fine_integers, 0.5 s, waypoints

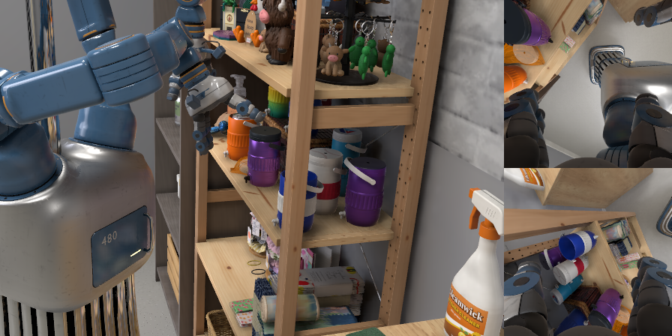R 353 144 214, 57 16 -81, -80 -12 -59, 115, tips 0 -72 116, 15 71 117, -16 71 117. L 188 246 261, 0 0 -100, 0 -100 0, 115, tips 0 72 116, 15 -71 117, -15 -71 117. Camera 971 -941 590, -43 83 -35, 88 47 5
35318,14433,21395,-19790,16573,-4748,11460,0,-7152,11579,1498,7074,11726,-1558,7078,11701,18801,24640,26113,31413,2,-3,11460,0,7196,11558,1517,-7066,11728,-1523,-7066,11728

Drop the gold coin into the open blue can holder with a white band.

done
